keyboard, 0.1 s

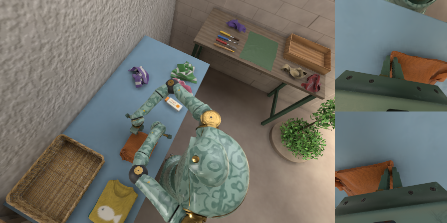R -83 1127 367, -3 100 -8, 43 9 90, 9. L 45 1130 305, -4 100 -7, -43 -8 -90, 8. Base. Camera 1148, 11 90 43, 99 -12 0

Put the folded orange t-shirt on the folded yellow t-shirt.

R> r3 x3 L> r4 x2
